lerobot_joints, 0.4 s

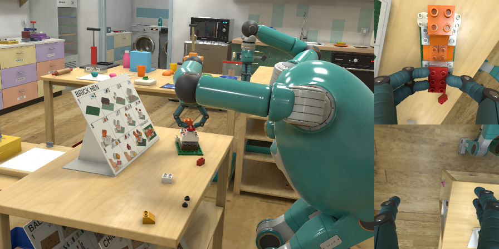R joints 129 145 -72 130 117 -108 -72, 248 -461 944, 0 1 -100, 0 100 1, 126, tips 0 -75 146, 12 74 147, -12 74 147. L joints 125 20 -71 83 -89 95 -77, 444 -134 815, 0 0 -100, -98 -22 0, 25, tips 0 23 130, 12 -19 131, -12 -19 131. Torso joints 309. Base. Camera 286 1335 1251, 11 -95 -28, -99 -13 5
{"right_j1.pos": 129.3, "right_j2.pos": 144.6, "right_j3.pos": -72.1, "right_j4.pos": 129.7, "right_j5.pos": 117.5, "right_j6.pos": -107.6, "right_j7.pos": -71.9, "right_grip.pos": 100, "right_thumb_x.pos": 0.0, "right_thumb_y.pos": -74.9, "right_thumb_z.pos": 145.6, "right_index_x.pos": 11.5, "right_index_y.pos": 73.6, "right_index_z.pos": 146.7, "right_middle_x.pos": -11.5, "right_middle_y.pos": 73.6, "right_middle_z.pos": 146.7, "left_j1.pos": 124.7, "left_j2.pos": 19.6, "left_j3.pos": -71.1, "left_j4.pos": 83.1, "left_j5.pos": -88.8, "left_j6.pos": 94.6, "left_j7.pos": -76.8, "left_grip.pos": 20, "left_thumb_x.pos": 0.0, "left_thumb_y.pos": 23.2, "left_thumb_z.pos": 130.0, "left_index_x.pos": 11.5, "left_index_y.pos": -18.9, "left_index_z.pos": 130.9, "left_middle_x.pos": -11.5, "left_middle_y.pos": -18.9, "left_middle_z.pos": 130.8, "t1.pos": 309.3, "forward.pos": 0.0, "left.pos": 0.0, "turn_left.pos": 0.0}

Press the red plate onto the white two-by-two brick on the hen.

{"right_j1.pos": 129.3, "right_j2.pos": 144.6, "right_j3.pos": -72.2, "right_j4.pos": 129.7, "right_j5.pos": 117.5, "right_j6.pos": -107.6, "right_j7.pos": -71.9, "right_grip.pos": 100, "right_thumb_x.pos": 0.0, "right_thumb_y.pos": -74.9, "right_thumb_z.pos": 145.6, "right_index_x.pos": 11.5, "right_index_y.pos": 73.6, "right_index_z.pos": 146.8, "right_middle_x.pos": -11.5, "right_middle_y.pos": 73.6, "right_middle_z.pos": 146.8, "left_j1.pos": 123.5, "left_j2.pos": 20.6, "left_j3.pos": -70.9, "left_j4.pos": 84.8, "left_j5.pos": -89.4, "left_j6.pos": 93.1, "left_j7.pos": -74.8, "left_grip.pos": 8, "left_thumb_x.pos": 0.0, "left_thumb_y.pos": 18.0, "left_thumb_z.pos": 127.3, "left_index_x.pos": 11.5, "left_index_y.pos": -15.0, "left_index_z.pos": 129.1, "left_middle_x.pos": -11.5, "left_middle_y.pos": -15.1, "left_middle_z.pos": 129.1, "t1.pos": 309.2, "forward.pos": 0.0, "left.pos": 0.0, "turn_left.pos": 0.0}
